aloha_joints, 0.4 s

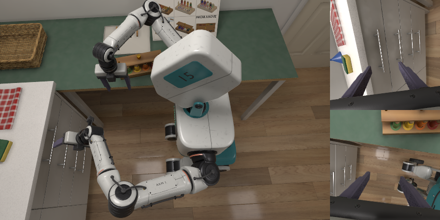R joints 130 41 -106 102 -59 95 -33, 414 -183 163, 0 1 -100, -100 -2 0, 90. L joints 113 18 -119 90 60 -58 -1, 675 81 78, 76 2 -65, -65 -3 -76, 82. Torso joints 205. Base. Camera 187 315 1002, 0 -40 -92, -100 3 -2
[1.978, 0.313, -2.072, 1.568, 1.049, -1.006, -0.015, 0.64, 2.268, 0.714, -1.847, 1.780, -1.025, 1.654, -0.574, 0.71, 0.205, 0.000, 0.000, 0.000]

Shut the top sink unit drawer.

[2.120, 0.456, -2.020, 1.815, 1.184, -1.128, -0.042, 0.84, 2.270, 0.713, -1.847, 1.778, -1.024, 1.656, -0.574, 0.71, 0.204, 0.000, 0.000, 0.000]
